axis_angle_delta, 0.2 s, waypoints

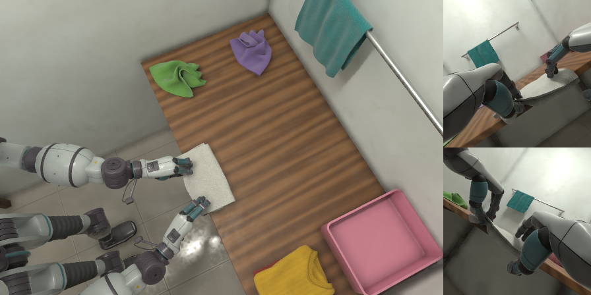R 491 -84 -2, 73 30 -61, 57 23 79, 70, tips 21 12 153, 30 103 155, 5 104 154. L 511 58 25, 63 -13 -77, -75 15 -64, 5, tips 23 -39 154, 30 -64 155, 6 -65 155. Base. Camera 499 -269 1148, 14 30 -94, 90 -43 0

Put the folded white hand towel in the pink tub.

right position: 0.3 0.1 -0.6; rotation: 0.36 -0.93 -0.03 6.6; gripper: 7.1; thumb: 0.0 -0.1 0.0; middle: 0.0 0.0 0.0
left position: 0.0 0.0 -0.2; rotation: 0.48 0.74 0.47 0.5; gripper: 0.0; thumb: 0.3 -3.7 -1.4; index: -0.2 2.3 -1.1; middle: 0.1 1.2 -0.7
base: 0.1 0.0 0.0
